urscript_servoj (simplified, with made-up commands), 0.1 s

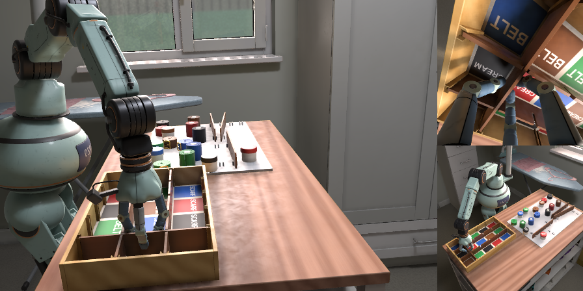R joints 58 63 64 4 49 -152, 330 -560 45, 1 -3 -100, -1 100 -3, 18, tips 0 -18 147, 14 9 147, -14 8 146. Torso joints 314. Base. Camera 441 -1333 475, 6 95 -30, 100 -8 -4
servoj([1.0142, 1.0910, 1.1214, 0.0782, 0.8535, -2.6476])
rq_move(223)
set_thumb([0.000, -0.018, 0.147])
set_index([0.014, 0.009, 0.147])
set_middle([-0.014, 0.008, 0.146])
set_torso([0.314])
set_base([0.000, 0.000, 0.0000])

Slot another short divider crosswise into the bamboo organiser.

servoj([1.0131, 1.0545, 1.1366, 0.0764, 0.8744, -2.6441])
rq_move(221)
set_thumb([0.000, -0.017, 0.146])
set_index([0.014, 0.009, 0.146])
set_middle([-0.015, 0.009, 0.146])
